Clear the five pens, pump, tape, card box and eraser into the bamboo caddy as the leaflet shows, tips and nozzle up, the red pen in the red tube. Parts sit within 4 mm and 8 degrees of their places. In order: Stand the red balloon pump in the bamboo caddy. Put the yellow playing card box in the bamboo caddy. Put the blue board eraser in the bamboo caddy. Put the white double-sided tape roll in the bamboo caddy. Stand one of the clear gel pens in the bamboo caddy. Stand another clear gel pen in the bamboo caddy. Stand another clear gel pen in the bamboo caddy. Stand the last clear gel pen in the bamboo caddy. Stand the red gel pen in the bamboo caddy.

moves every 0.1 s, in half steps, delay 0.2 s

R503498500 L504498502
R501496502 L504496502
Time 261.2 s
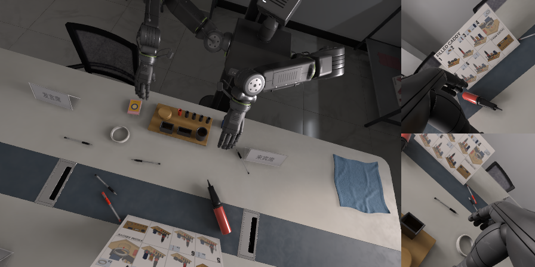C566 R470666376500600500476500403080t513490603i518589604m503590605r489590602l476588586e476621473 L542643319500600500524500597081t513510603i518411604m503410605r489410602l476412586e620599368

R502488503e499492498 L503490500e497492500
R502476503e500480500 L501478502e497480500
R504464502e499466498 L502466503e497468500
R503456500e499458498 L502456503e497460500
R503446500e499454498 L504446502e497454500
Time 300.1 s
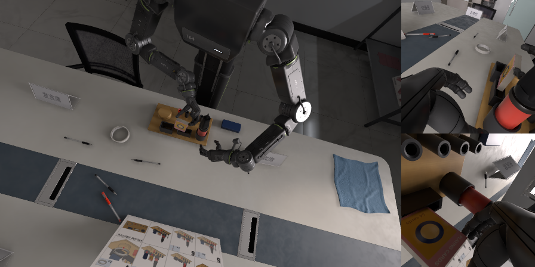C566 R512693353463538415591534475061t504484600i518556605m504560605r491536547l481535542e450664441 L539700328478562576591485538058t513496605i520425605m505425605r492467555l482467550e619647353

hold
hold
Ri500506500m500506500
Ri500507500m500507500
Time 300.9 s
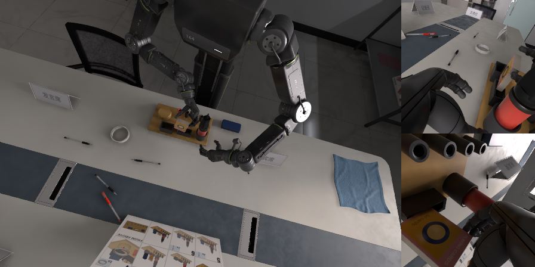C566 R511695353463538415591534475069t504484600i518563605m504567606r491536547l481535542e449664441 L539700328479562576591485538058t513496605i520425605m505425605r492467555l482467550e619647353

hold
hold
hold
R496502505495504493500
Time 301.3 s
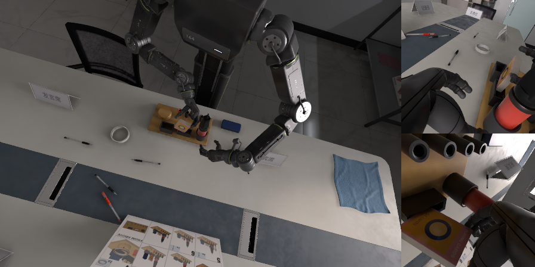C566 R511695353463538415591534475075t504484600i518572606m504572606r491536547l481535542e449664441 L539700328479562576591485538058t513496605i520425605m505425605r492467555l482467550e619647353

R492506506490506484500
R489508506487506478500
R486508507486506477500
R486508507486506477500
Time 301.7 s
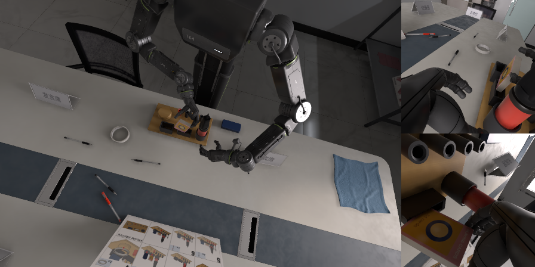C566 R511695353463537415592528472076t504484600i518572605m504572606r491536547l481535542e450664443 L539700328478561576591485538058t513496605i520425605m505425605r492467555l482467550e619647353

R489510506487506478500
R492508506491504487500
hold
hold
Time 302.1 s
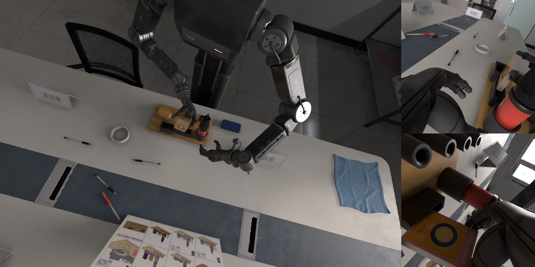C566 R509697354465535413594512467076t504484600i518572605m504572606r491536547l481535542e452663451 L539700328479562576591485538058t513496605i520425605m505425605r492467555l482467550e619647353

hold
R497498500500496500500t509513505i502498500m502497500r500498509l501497508
R497498500501492498500t509515505i502496500m502495500
Rt507514504
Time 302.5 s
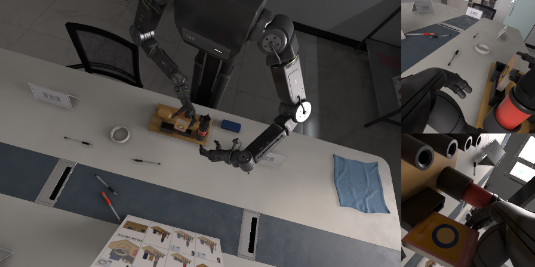C566 R508697354465534413594510467076t504484600i518572605m504572606r491536547l482535542e453663453 L539700328479562576591485538058t513496605i520425605m505425605r492467555l482467550e619647353

R497500500t503508501i501496500m500495500l500500502
Rt501505500i500495500m500497500
Rt501501500i500499500m500499499
Rt501510501i499496499m500495498r500500499l500501499
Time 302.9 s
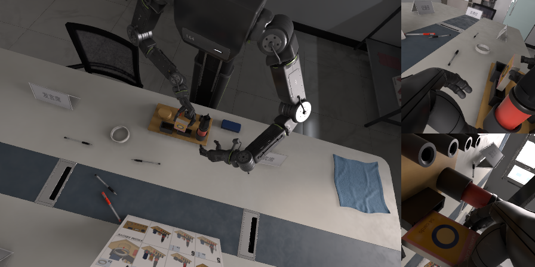C566 R508697354468535412595510470058t512498604i520568606m505568606r491534556l482532550e450662452 L539700328479562576591485538058t513496605i520425605m505425605r492467555l482467550e619647353

Rt501520501i499492499m500491498r500500497l501500498
Rt501527500i499489498m500488497l501500498
R500498503l501500498
R502490501498496499500t502526499i499487498m499487497r500500498l501500498
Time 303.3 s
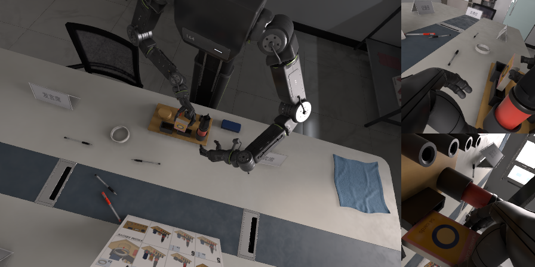C566 R508697354468535412595510470055t512499604i520567605m506567605r491534554l482533549e450662452 L539700328479562576591485538058t513496605i520425605m505425605r492467555l482467550e619647353

R503482503498494496500r500500498
R508478499499490492500r500500498l500500498
R514482499499488489500
R520488496498488487500t500526499r500500498l500500498
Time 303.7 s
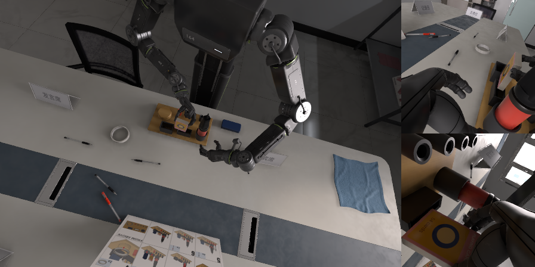C566 R508696353471535411596508472054t512500605i520567605m505567605r491534552l483533547e449662451 L539700328479562576591485538058t513496605i520425605m505425605r492467555l482467550e619647353

R520492496498490490500
R515496497498494493500r500501498l500501498
hold
hold
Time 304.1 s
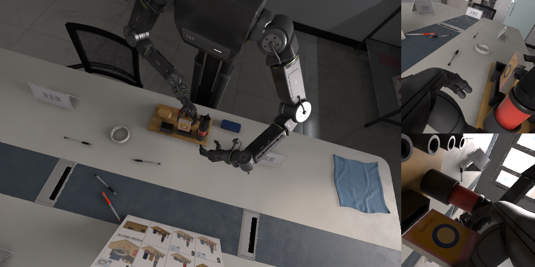C566 R512694352479536409598502479054t512500605i519567605m505567605r492533550l482533545e447662449 L539700328479562576591485538058t513496605i520425605m505425605r492467555l482467550e619647353

R500498503m500487497r500501498l500501499
hold
hold
R497504503499500502500
R497510503
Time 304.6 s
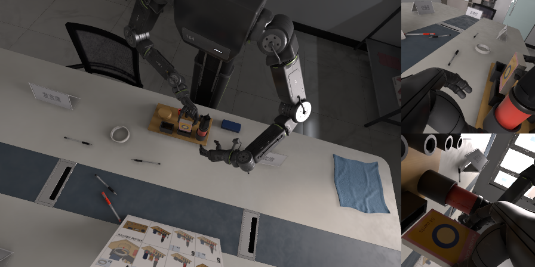C566 R513694352480536409598501479054t512500605i520567605m505567605r492535547l482534543e447662449 L539700328479562576591485538058t513496605i520425605m505425605r492467555l482467550e619647353

R497512503
R499512504
R499510504t499526499r500501500l500501500
R500510503
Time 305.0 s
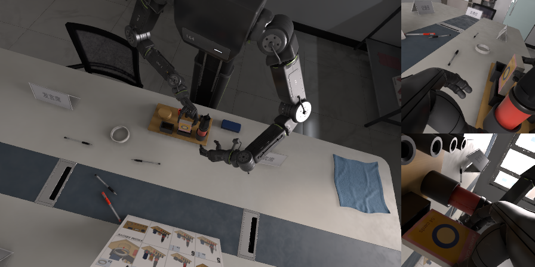C566 R512695352480535409598501479054t512500605i520567605m505567605r492535547l482535543e448662449 L539700328479562576591485538058t513496605i520425605m505425605r492467555l482467550e619647353

R499508502
R499510502
R499514502
R500520503
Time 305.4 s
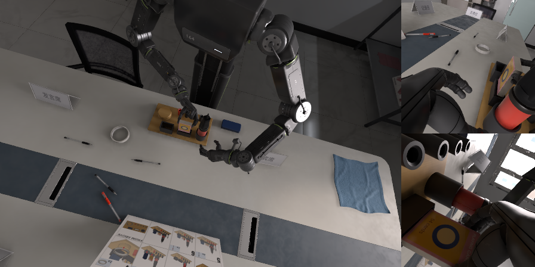C566 R512697352480535409598501479054t511500605i520567605m505567605r492536547l481535543e450662450 L539700328479562576591485538058t513496605i520425605m505425605r492467555l482467550e619647353

R500528503t503525499
R496536505
R492544503t510524500m500484496
R489546504t510523499m500484496
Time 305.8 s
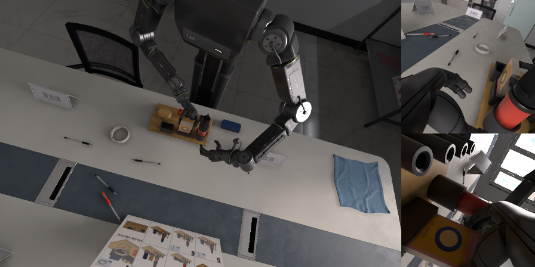C566 R513700352480535408598501480054t504502604i519568605m505569606r492536547l481535543e452663451 L539700328478561576591485538058t513496605i520425605m505425605r492467555l482467550e619647353

R489534504
Rt504524499
Rt497526498i500487498m500487497
hold
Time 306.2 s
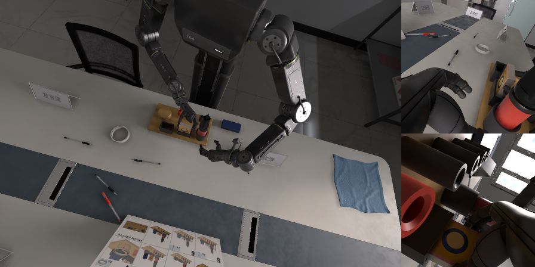C566 R512707352480535408598501479054t512501605i519568605m505568605r492536547l481535543e458665454 L539700328479562576591485538058t513496605i520425605m505425605r492467555l482467550e619647353

R500500503t494526498
hold
R497504503t494525498
R497506503
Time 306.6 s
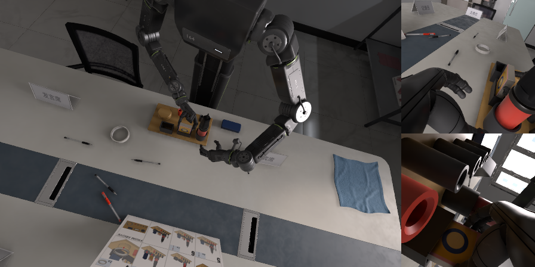C566 R512707352480535409598501479054t510501605i520568605m505569605r492536547l481535543e459665455 L539700328478561576591485538058t513496605i520425605m505425605r492467555l482467550e619647353

R497510503
R497512503t495525498m500486497
R495512503
R495510503
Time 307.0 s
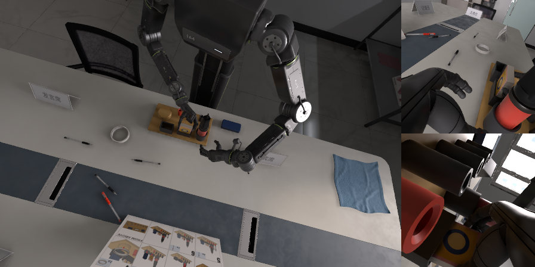C566 R513708352480535409598501479054t506502604i520568605m505570606r492536547l481535543e460665455 L539700328478561576591485538058t513496605i520425605m505425605r492467555l482467550e619647353

R495510503
R495510503
hold
R495506503500500503500
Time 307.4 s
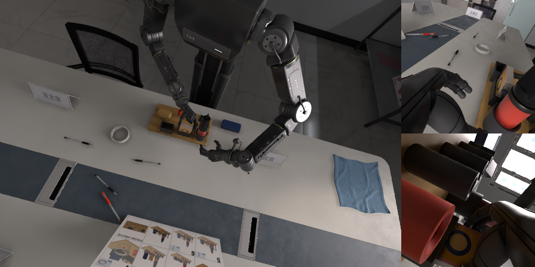C566 R513709352480535408598500479054t503502604i520568605m505570606r492536547l481535543e463665456 L539700328478562576591485538058t513496605i520425605m505425605r492467555l482467550e619647353

hold
hold
hold
R495500503
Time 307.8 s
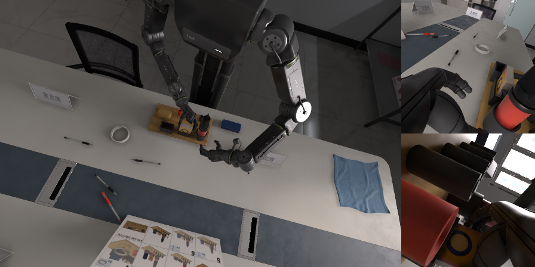C566 R513709352480535408598500479054t502503604i520568605m505570606r492536547l481535543e464666457 L539700328478562576591485538058t513496605i520425605m505425605r492467555l482467550e619647353

R496496502
R496490502
R496486502
R497486503
R499488502
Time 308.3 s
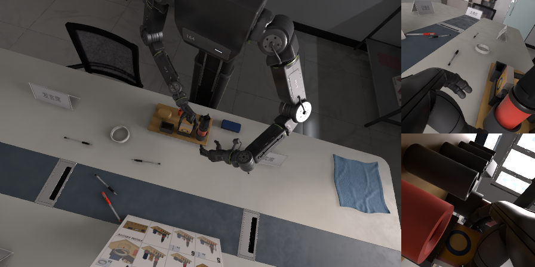C566 R513709352480535408598501479054t504502604i520568605m505570606r492536547l481535543e462665456 L539700328478561576591485538058t513496605i520425605m505425605r492467555l482467550e619647353

hold
hold
hold
R497498503497500495500
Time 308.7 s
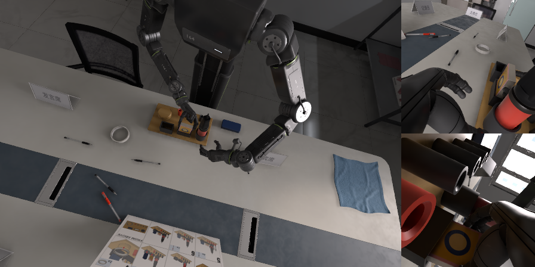C566 R513707352480535409598501479054t504502604i521568605m506570606r492536547l481535543e460665455 L539700328478561576591485538058t513496605i520425605m505425605r492467555l482467550e619647353

R496498505494502489500
R496498505493502486500
R493500508493502486500
Re552500526
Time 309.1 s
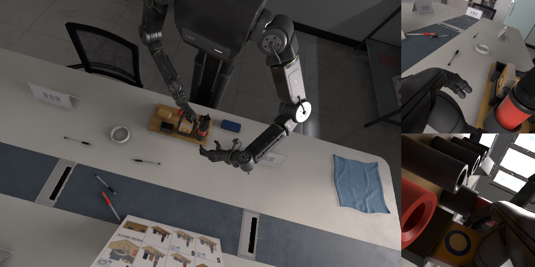C566 R513706352481534408598497479054t503502604i521568605m506570606r492536547l481535543e463665457 L539700328479561576591485538058t513496605i520425605m505425605r492467555l482467550e619647353

R495502506498502496500
Rt502523499m500485497
hold
hold
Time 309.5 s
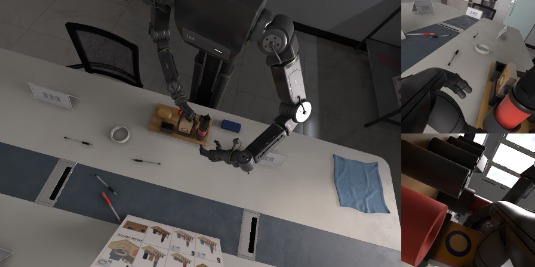C566 R512706353483533407597490478053t502503604i521568605m506570606r492536547l481535543e473665462 L539700328478561576591485538058t513496605i520425605m505425605r492467555l482467550e619647353

Rt503520500i498489499m499487497
R499500502t502515500i498491499m499489498
Rt502512501i499493500m500490499
Rt502510501i499494500m500492499
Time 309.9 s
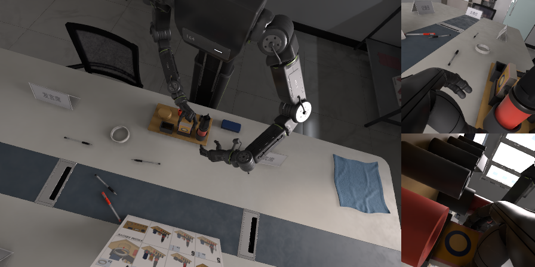C566 R512707353482533407597490478054t503502604i521568605m506570606r492536547l481535543e474665463 L539700328478562576591485538058t513496605i520425605m505425605r492467555l482467550e619647353

R500504503t503508501i499495500m500493499
R500508503t503508501i499496500m500494499
R500510503t502507501
R500510503t502507501m500495499
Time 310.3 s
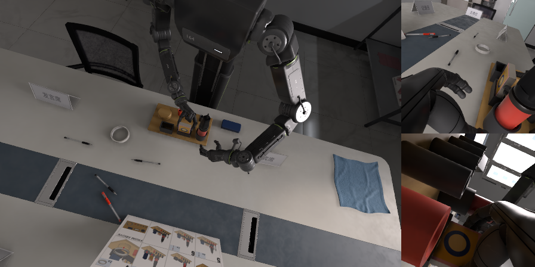C566 R512707353482533407597490478055t505500604i520568605m506569606r492536547l481535543e474665463 L539700328479562576591485538058t513496605i520425605m505425605r492467555l482467550e619647353

R500512503t502507501l501499501
R500512503t502507501i500497500m499496499r500500501
R499510502
R500508503l500500501
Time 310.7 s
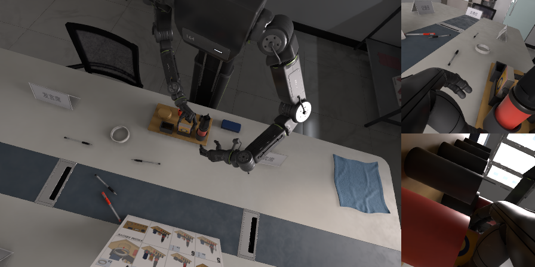C566 R512709353482533407597490478056t507499604i520567606m507568606r492536547l482535543e477666463 L539700328479562576591485538058t513496605i520425605m505425605r492467555l482467550e619647353

R499506502t500507500
hold
Rr500499501
hold
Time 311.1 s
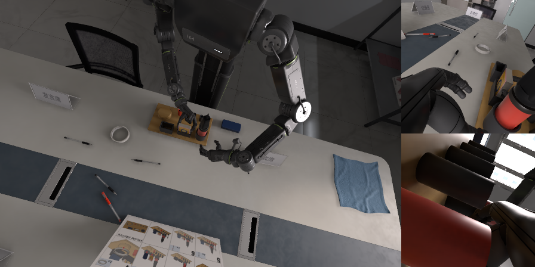C566 R512711353482533407597490478056t508499604i520568606m506568606r492536548l482535544e479666463 L539700328479562576591485538058t513496605i520425605m505425605r492467555l482467550e619647353

Rt502506501
hold
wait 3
Ri500498499e524498505
R500498503t501503501i500499500m500498500
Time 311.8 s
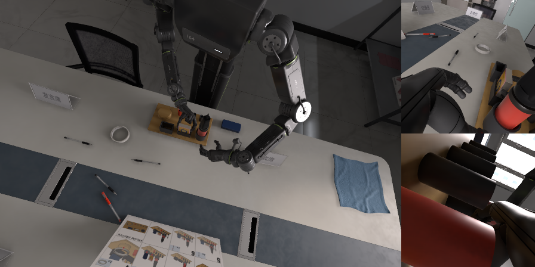C566 R512711353482533407597491478056t507499604i520568606m506568606r492535549l482535544e479666463 L539700328478562576591485538058t513496605i520425605m505425605r492467555l482467550e619647353

Rt500499500i500501500m500501500
R499496504t500499500
R499496504t500498500i500502500m500502500
R499494504t500498500i500503500m500502500
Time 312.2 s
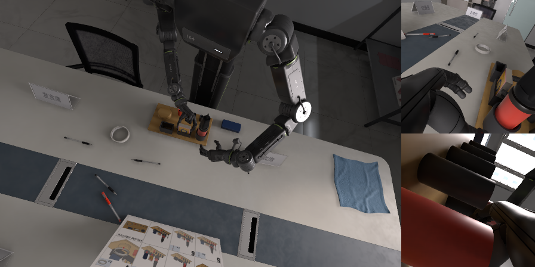C566 R512711353482533407597491478058t507498604i521568606m506569606r492535549l482535544e482665463 L539700328478562576591485538058t513496605i520425605m505425605r492467555l482467550e619647353

R501486508502498501500t500496500i500504500m500504500
R501470508504498501500t503495500i500512500m500512500r500499502l500499502e423496494
R504454511509500502500t504498501r500498503e336492454
R500448518517500504500t504501500m499507499r500498503e294478414
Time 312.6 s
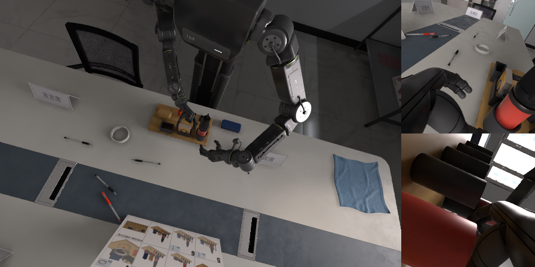C566 R512709354482534408597491478065t507494604i521572606m506573606r492535549l482535544e480665464 L539700328478562576591485538058t513496605i520425605m505425605r492467555l482467550e619647353

R498458536530502502500t503504500r500499502l500500501e325468409
R506468545538506496500i499500500r500500502l500500501e395472435
R525480548536512486500t501502500l500500501e464488477
R538492548528518477500r500501503l501499503e515504513
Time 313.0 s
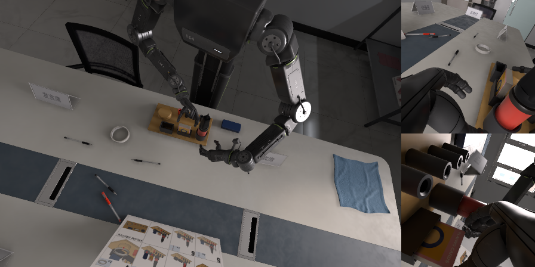C566 R513701357480544412597495476073t512495604i521582606m505582605r492533553l482534546e450662453 L539700328479562576591485538058t513496605i520425605m505425605r492467555l482467550e619647353

R542502547523524470500r500501502l501499503e544512538
R540506545520526467500e555512550
R539508544519528466500e558508553
R539508544520528467500e559502554
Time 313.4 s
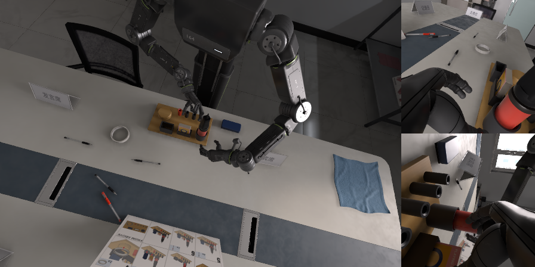C566 R519700366479562425592487463072t512497604i520581606m505582605r492534555l482533549e449662453 L539700328478562576591485538058t513496605i520425605m505425605r492467555l482467550e619647353

R539508544520526467500
R539508544519526469500
R539508544519526469500
R539508544519528469500
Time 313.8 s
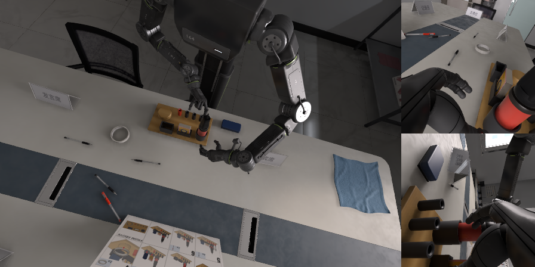C566 R526702374481575437580475446072t512497604i520581606m505582605r492534556l482533550e459662462 L539700328479561576591485538058t513496605i520425605m505425605r492467555l482467550e619647353

R538508541520526467500
R538508538520526467500
R538508533520526467500
R536508526520528467500
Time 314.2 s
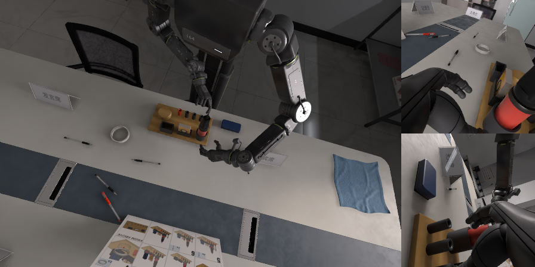C566 R533704382488586450564468430072t512497604i520581606m505582605r492534556l482533550e470661471 L539700328478562576591485538058t513496605i520425605m505425605r492467555l482467550e619647353

R537506519520528467500
R538504511519528469500
R539504504519526469500e541500498
R538504499520526467500e521512481
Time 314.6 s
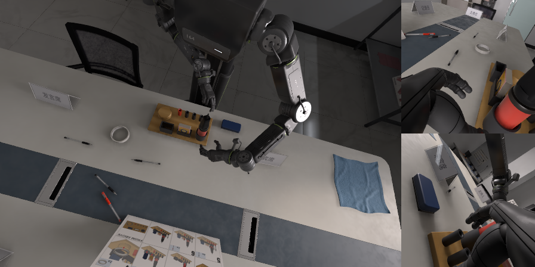C566 R540706386498593462544467416072t512497604i520581606m505582605r492534556l482533550e481658477 L539700328478562576591485538058t513496605i520425605m505425605r492467555l482467550e619647353

R538502490520526467500e510522467
R537502485519526466500e508526460
R538502477519526466500e511526454
R539502470520526467500e525520458
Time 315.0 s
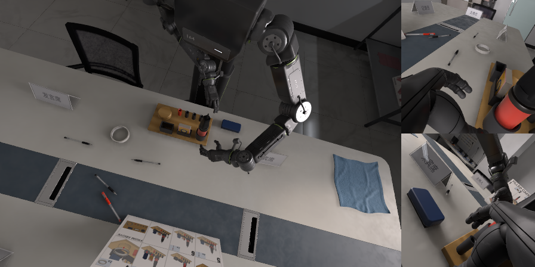C566 R548707386512596473523471407072t512497604i520581606m505582605r492534556l482533550e486659475 L539700328478562576591485538058t513496605i520425605m505425605r492467555l482467550e619647353

R539500465520526467500e538514462
R540498460520526467500e535516456
R537498460519526469500e525518450
R534498463518524470500e519518448
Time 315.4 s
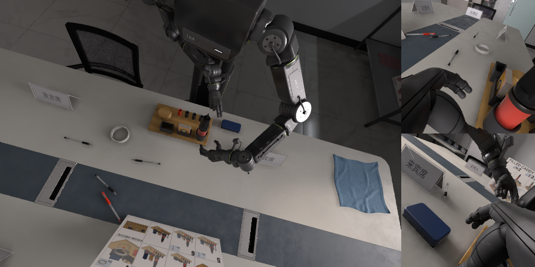C566 R556707381528594482501481402072t512497604i520581606m505582605r492534556l482533550e491663468 L539700328478562576591485538058t513496605i520425605m505425605r492467555l482467550e619647353

R530500468515520473500e520512459
R525500471514518478500e526506470
R521498476510514482500
R519498482509512484500
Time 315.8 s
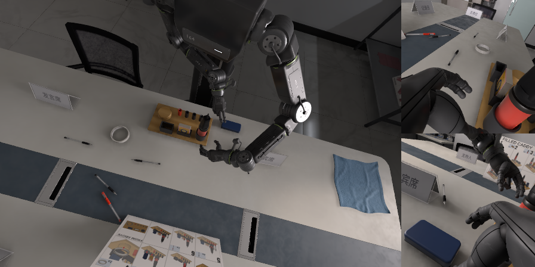C566 R562707374542590487485493401072t512497604i520581606m505582605r492534556l482533550e495666459 L539700328479562576591485538058t513496605i520425605m505425605r492467555l482467550e619647353

R512498489506508490500
R505500497
hold
hold
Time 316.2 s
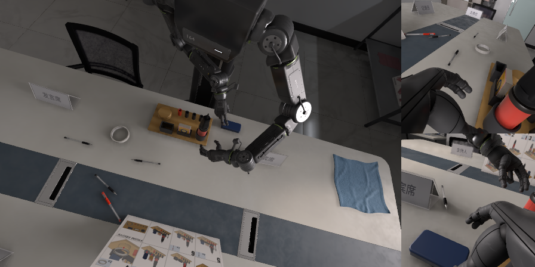C566 R566707371549587489478500403072t512497604i520581606m505582605r492534556l482533550e500666456 L539700328478562576591485538058t513496605i520425605m505425605r492467555l482467550e619648353

hold
hold
hold
R497500500
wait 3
R503516500
R505534497498502499500
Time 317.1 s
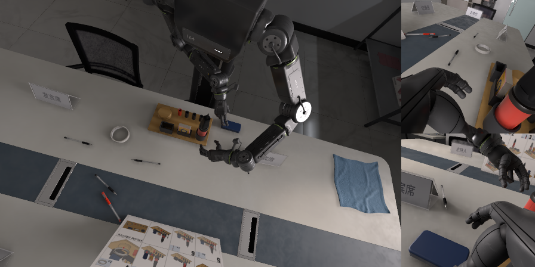C566 R566707370549587489478500403072t512497604i520581606m505582605r492534556l482533550e500666456 L539700328478562576591485538058t513496605i520425605m505425605r492467555l482467550e619648353

R507546495
R505548497e496506478
R503542500e485510471
R500538500e485510474
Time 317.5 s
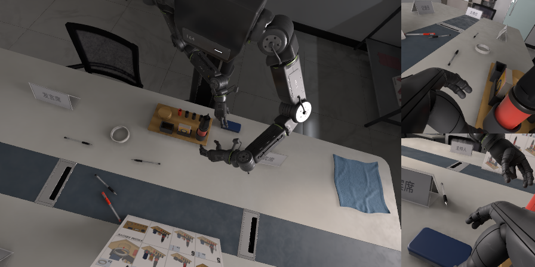C566 R567712370549586488477500403072t512497604i520581606m505582605r492534556l482533550e501666455 L539700328478562576591485538058t513496605i520425605m505425605r492467555l482467550e619648353

R497536500e489508480
R499534502e490508481
R500530503e490506481
R499524502e492506482
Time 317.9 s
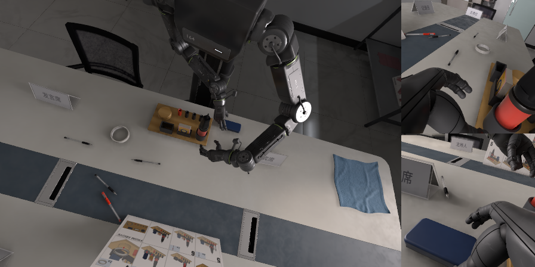C566 R567720369549586488477500403072t512497604i520581606m505582605r492534556l482533550e499667450 L539700328479562576591485538058t513496605i520425605m505425605r492467555l482467550e619647353

R499514502e495504488
hold
hold
hold
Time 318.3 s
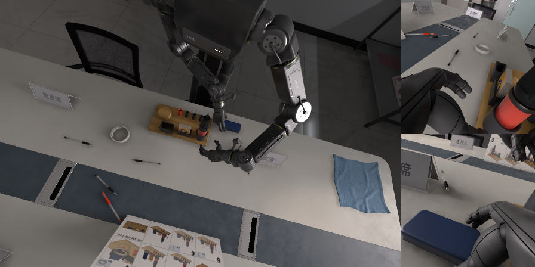C566 R567724369549586488477500403072t512497604i520581606m505582605r492534556l482533550e497668447 L539700328478562576591485538058t513496605i520425605m505425605r492467555l482467550e619647353

Rt500507500i500496499m500495500
hold
Rt500506500i500496499m500495500
Rt500506500i500494500m500495500
Rt500506500i500493500m500495500
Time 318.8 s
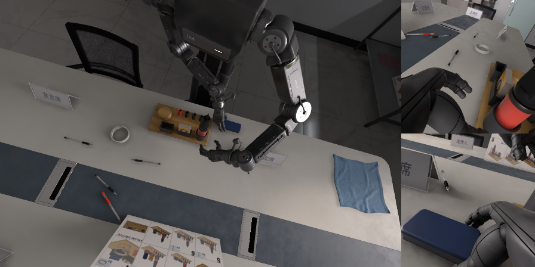C566 R567725369549586488477500403064t512502604i520578605m505578605r492534556l482533550e497669447 L539700328478562576591485538058t513496605i520425605m505425605r492467555l482467550e619648353

Rt500506500i500493500m500495500
Rt500505500i500494500m500495500
Rt500500501i500499500m500495500
Rm500495500
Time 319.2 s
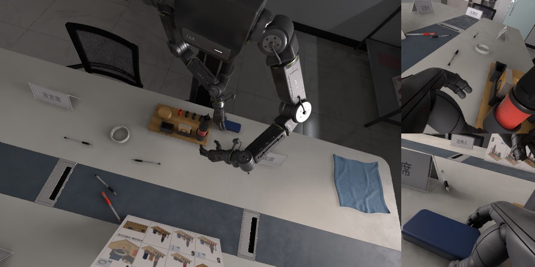C566 R567725369549586488477500403051t512508604i520571605m505572605r492534556l482533550e497669447 L539700328478562576591485538058t513496605i520425605m505425605r492467555l482467550e619648353

Rt501505500i500498500m500499500
Rt501513499i500495500m500498500r500500498l500500499
Rt501519498i500492500m500495499l500500498
Rt501518498i499491500m500493499r500500497l501500498
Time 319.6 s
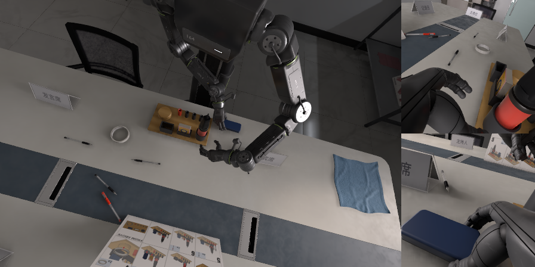C566 R567724369549586488477500403050t512507605i520570605m505569605r492534556l482533550e497669447 L539700328478562576591485538058t513496605i520425605m505425605r492467555l482467550e619648353

Ri499490499m500491498l501500498
Rt501517497i499489499r500500498l501500498
Rr500500498l500500498
Rr500500498l500500498
hold
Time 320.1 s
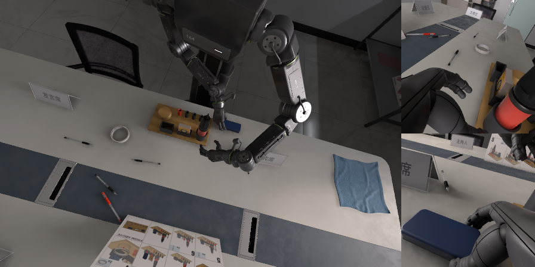C566 R567725369549586488477500403047t513510605i520569605m505569605r492534552l483533546e497669447 L539700328478562576591485538058t513496605i520425605m505425605r492467555l482467550e619648353

R499492502r500500498l500500498
R499478502
R496458502499498504500
R492440501494492510500i499491499r500501498l500501499
R487426500489484519500
